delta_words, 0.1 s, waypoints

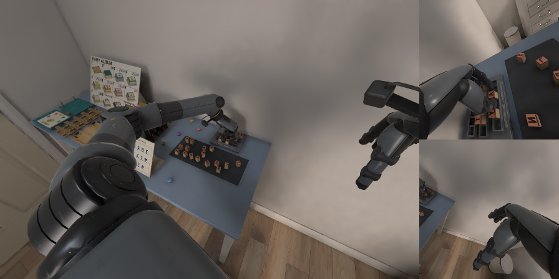R 294 239 181, 0 100 0, 65 0 76, 96, tips 17 -13 122, 29 106 123, 6 107 125, -18 107 121. L 92 580 565, 1 100 0, -99 1 14, 11, tips 16 -28 123, 25 -66 125, 6 -44 70, -13 -41 62. Camera 621, 0 72 70, 100 0 0

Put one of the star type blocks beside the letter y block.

R right 0 L right 1 tipaway 0 open 1t500500500i500501500m500500500r500500500
